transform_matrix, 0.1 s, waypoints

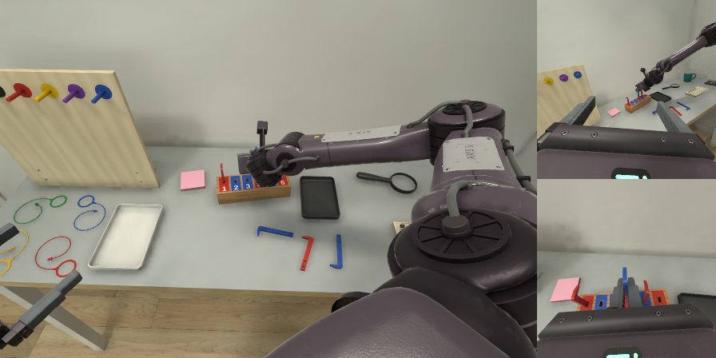R 582 -452 131, 67 -46 -59, -57 -82 0, 6. L 473 40 327, 33 -94 -7, -92 -31 -24, 110. Camera 113 -56 689, 50 -47 -73, -68 -73 0
right matrix: 0.481 -0.569 0.667 0.582 -0.337 -0.822 -0.459 -0.452 0.810 -0.004 -0.587 0.131; gripper: 0.006
left matrix: -0.204 -0.922 0.330 0.473 -0.145 -0.305 -0.941 0.040 0.968 -0.240 -0.072 0.327; gripper: 0.110

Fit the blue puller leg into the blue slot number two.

right matrix: 0.480 -0.564 0.672 0.594 -0.332 -0.826 -0.456 -0.436 0.812 -0.004 -0.584 0.138; gripper: 0.000
left matrix: -0.205 -0.921 0.331 0.473 -0.145 -0.306 -0.941 0.041 0.968 -0.240 -0.071 0.327
